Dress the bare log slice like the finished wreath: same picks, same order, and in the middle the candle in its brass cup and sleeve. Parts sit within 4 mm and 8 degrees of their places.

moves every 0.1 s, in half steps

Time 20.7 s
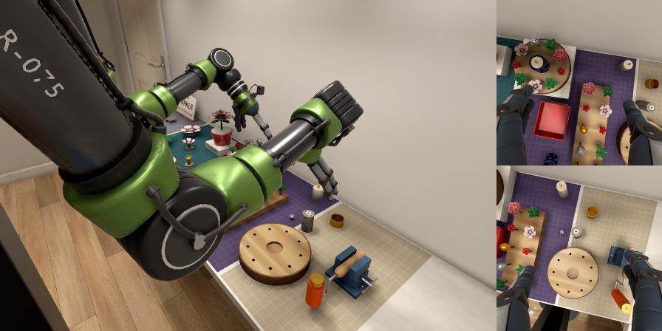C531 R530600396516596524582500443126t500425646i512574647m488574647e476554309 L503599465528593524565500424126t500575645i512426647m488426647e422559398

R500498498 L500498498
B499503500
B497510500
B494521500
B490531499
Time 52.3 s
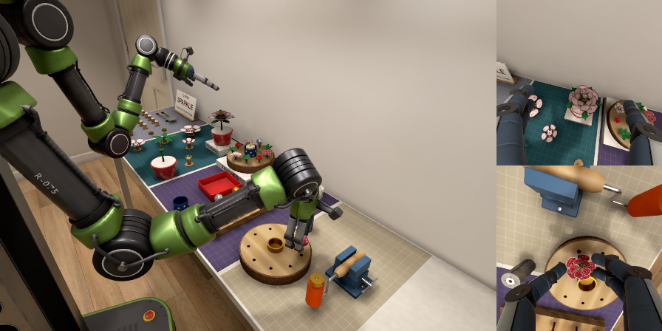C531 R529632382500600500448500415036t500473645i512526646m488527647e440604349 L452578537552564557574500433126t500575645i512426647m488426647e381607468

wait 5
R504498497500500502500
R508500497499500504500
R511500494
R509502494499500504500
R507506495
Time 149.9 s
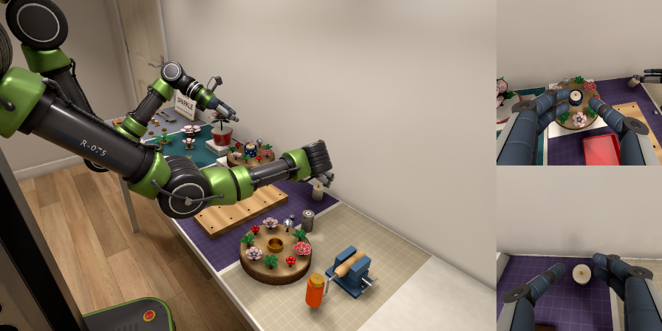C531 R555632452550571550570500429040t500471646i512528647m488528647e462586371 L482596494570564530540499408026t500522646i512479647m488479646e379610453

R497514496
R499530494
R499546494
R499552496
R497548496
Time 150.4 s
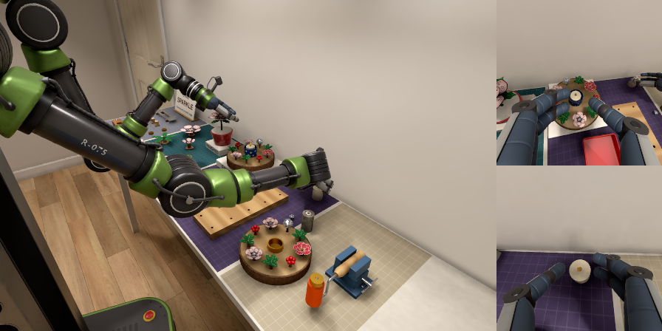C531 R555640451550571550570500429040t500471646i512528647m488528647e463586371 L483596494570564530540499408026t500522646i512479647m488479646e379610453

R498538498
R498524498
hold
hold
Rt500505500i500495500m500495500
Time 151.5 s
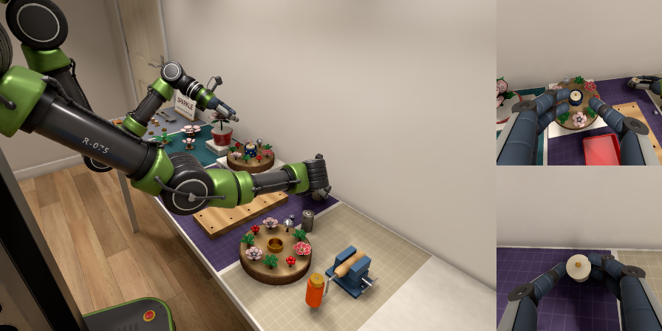C531 R555644451550571550570500429030t500475646i512521648m488523647e464585372 L482596494570564530540499408026t500522646i512479647m488479646e379610453

Rt500514495i500491496m500490496
Rt500514495i500490496m500489496
Ri500489497
Ri500489497m500489497
hold
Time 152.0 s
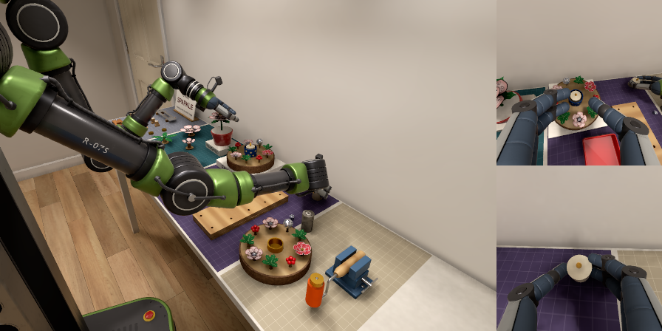C531 R555644451550571550570500429027t500477645i512521647m488522646e464585372 L483596494570564530540499408026t500522646i512479647m488479646e379610453

hold
R498478498
R495456497
R492432491
R489418484
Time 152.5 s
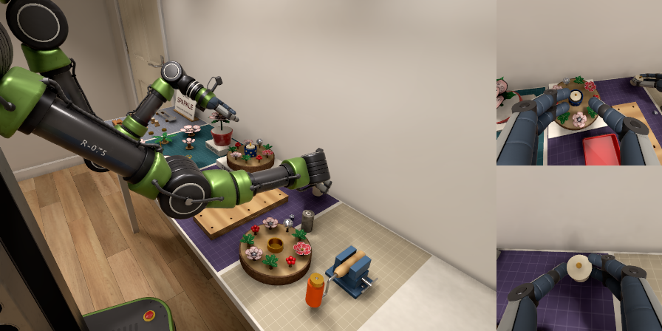C531 R554637450550571550570500429027t500477645i512521647m488522647e463586371 L483596494570564530540499408026t500522646i512479647m488479646e379610453

R483414472
R473420462
R463432445
R452444429
R440462407
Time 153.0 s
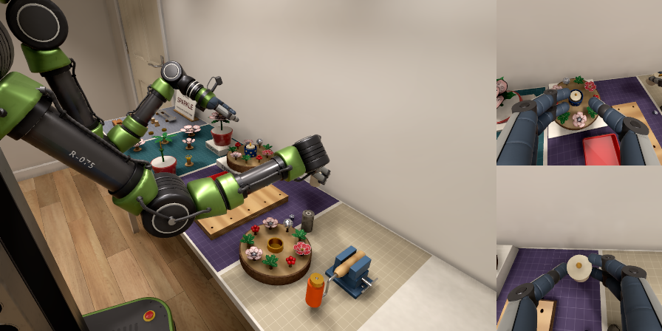C531 R549624443550571550570500429027t500477645i512521647m488522647e456593365 L483596494570564530540499408026t500522646i512479647m488479646e379610453

R429476390
R421488377
R416494372
R414498370
R414500370
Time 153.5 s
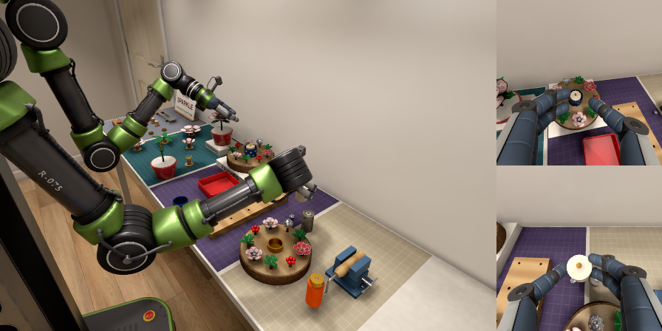C531 R534621419550571550570500429027t500477645i512521647m488522647e439604353 L482596494570564530540499408026t500522646i512479647m488479646e379610453

R414500370
R416500372
R421502379
R430510394
R444526418
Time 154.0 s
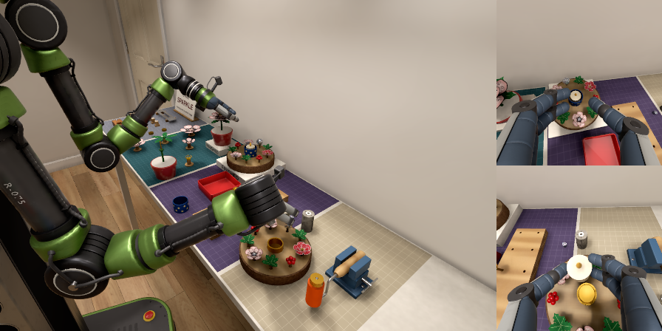C531 R518622393550570550570500429027t500477645i512521647m488522647e422609344 L482596494570564530540499408026t500522646i512479647m488479646e379610453

R460544442
R476554465
R489554482
R495538493
hold
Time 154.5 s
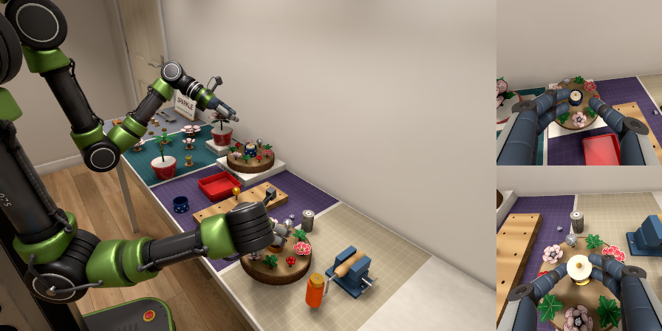C531 R514631387550571550571500429027t500477645i512521647m488522647e414610342 L483596494570564530540500408026t500522646i512479647m488479646e379610453

R498508498
hold
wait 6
R500500500
R500502500
R500506500
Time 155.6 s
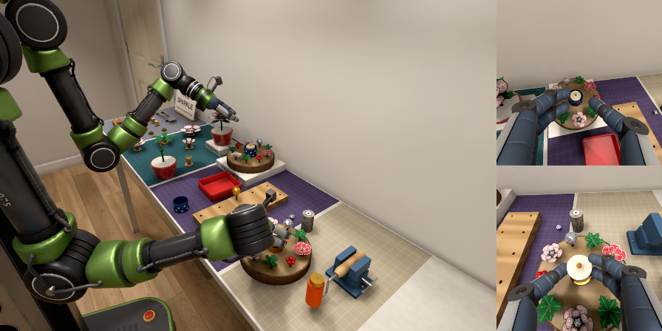C531 R514632387550571550570500429027t500477645i512521647m488522647e414610342 L483596494570564530540500408026t500522646i512479647m488479646e379610453

R498510500
R498514500
R498514500
R498514498
R498514498
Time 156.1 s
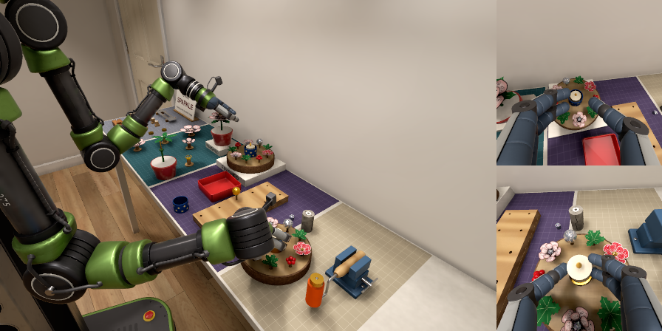C531 R514634387550571550570500429027t500477645i512521647m488522647e413610342 L483596494570564530540500408026t500522646i512479647m488479646e379610453

R498514498
R498514498
R498510500
hold
hold
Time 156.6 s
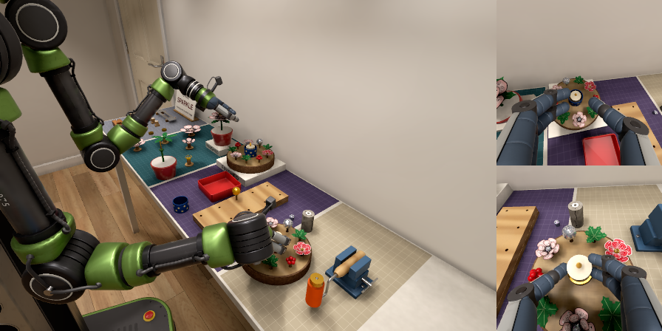C531 R514637387550571550570500429027t500477645i512521647m488522647e413610342 L483596494570564530540500408026t500522646i512479647m488479646e379610453

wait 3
Rt500507498i500493498m500494498
Rt500501500i500499500m500499500
Rt500499500i500501500m500501500
Rt500498500i500503500m500503500
Rt500497500i500503500m500503500
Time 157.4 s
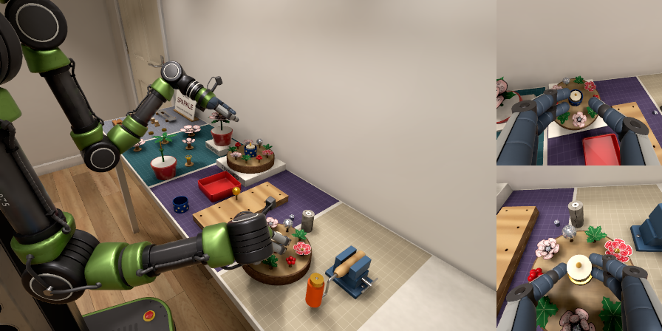C531 R514637387550571550570500429031t500475645i512523647m488524647e413610342 L483596494570564530540500408026t500522646i512479647m488479646e379610453

hold
Rt500499500i500503500
Rm500501500
R498490498
R498470498
R490448504
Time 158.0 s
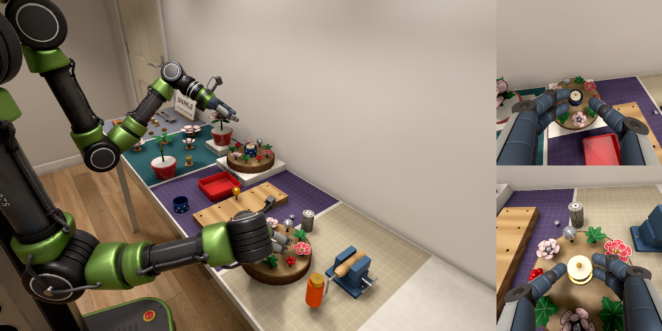C531 R514636387550571550570500429036t500473645i512527647m488526647e413610342 L483596494570564530540500408026t500522646i512479647m488479646e379610453

R476426516
R460424527499506504500t500492500i500507500m500507500
R447442537494516515500t500491500i500508500m500509500
R433464548490524526500
R413482563487530533500
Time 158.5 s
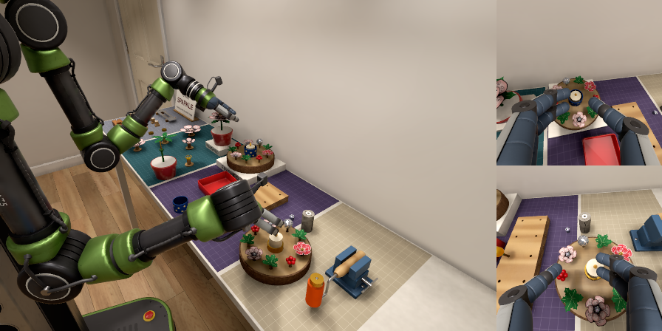C531 R507624393549575545565502424051t500465645i512533647m488534647e410610342 L482596494570564530540500408026t500522646i512479647m488479646e379610453

R397492574487534535500
R386494582487536535500
R382496584487536535500
R382496584487536535500
R382496584487534535500
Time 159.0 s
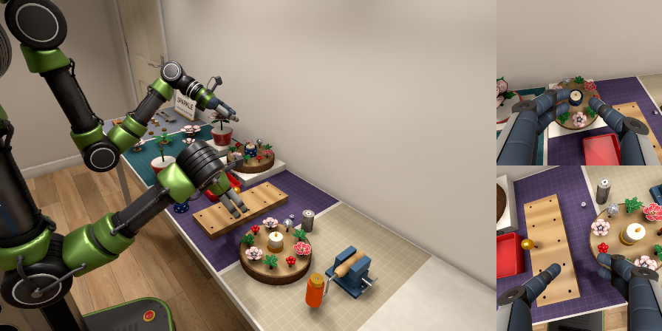C531 R487624406539588528546507412053t500464645i512534647m488535647e403610340 L482596494570564530540500408026t500522646i512479647m488479646e379610453

R382496584488534536500
R382496584488536536500
R382496584486536537500
R386498582486536537500
R395500574486536537500
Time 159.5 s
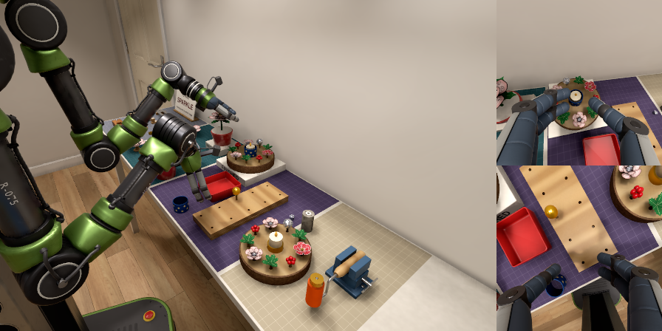C531 R462624424519598509520505402053t500464645i512534647m488535647e407610342 L483596494570564530540500408026t500522646i512479647m488479646e379610453

R408508566487534535500
R420518556489530530500
R433538546492524524500
R443564536
R458578527
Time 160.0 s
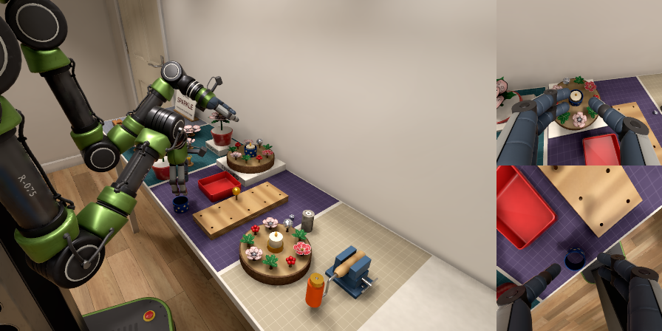C531 R447628435502600500501500400053t500464645i512534647m488535647e410610348 L483596494570564530540499408026t500522646i512479647m488479646e379610453

R472576515
R485560507
hold
R498516500
hold
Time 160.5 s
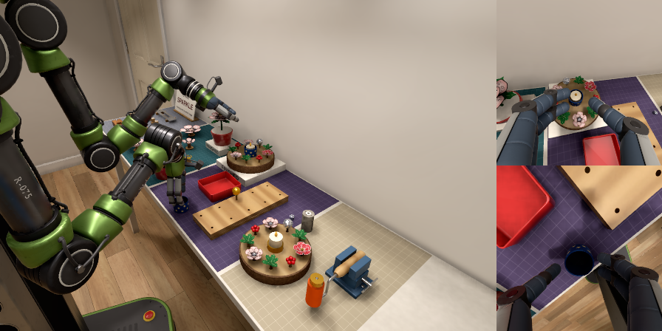C531 R442640438500600499499499400053t500464645i512534647m488535647e408610345 L482596494570564530540499408026t500522646i512479647m488479646e379610453

hold
hold
hold
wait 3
R496510499
R493520497
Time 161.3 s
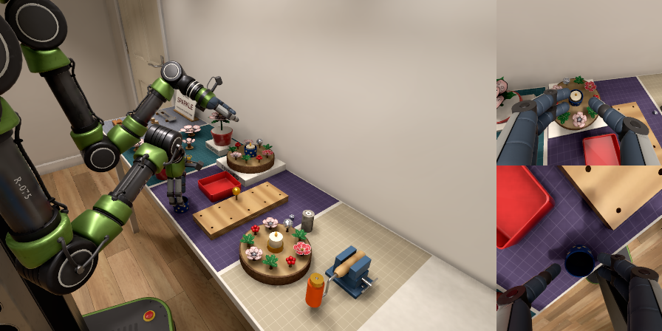C531 R443640438500600500499500400053t500464645i512534647m488535647e408610345 L482596494570564530540499408026t500522646i512479647m488479646e379610453

R493528497
R495528497
R498520498
hold
hold
